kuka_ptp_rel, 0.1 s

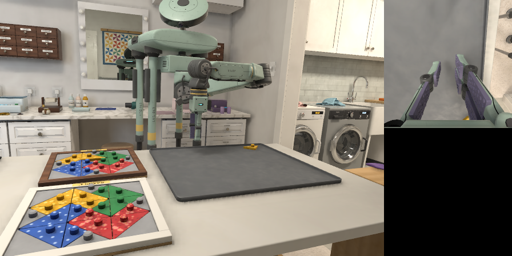R joints -48 104 78 131 71 89 22, 552 -120 84, 0 -1 -100, -96 28 0, 26. Torso joints 606. Base. Camera 1373 -589 293, -86 47 -19, 47 88 4

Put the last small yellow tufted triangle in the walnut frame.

PTP_REL {A1 -4.60, A2 0.33, A3 -0.46, A4 0.86, A5 -0.31, A6 0.02, A7 3.31}
SET_torso({t1 -1.8})
